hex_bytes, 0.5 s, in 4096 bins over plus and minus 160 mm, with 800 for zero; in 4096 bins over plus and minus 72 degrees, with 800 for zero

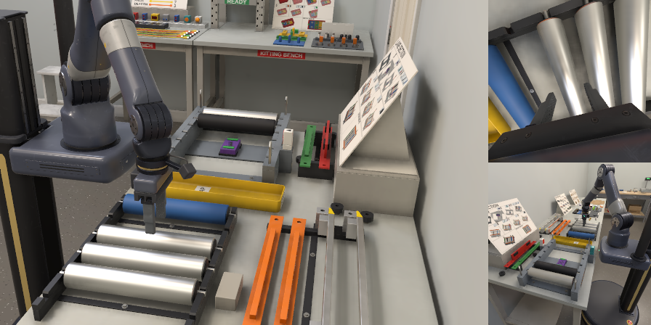R -173 579 959, 0 100 -1, -18 -1 -98, 57. Base. Camera 666, 1 42 91, 100 -3 0

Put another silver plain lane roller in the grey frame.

7EB7E2A17800800800736800800800
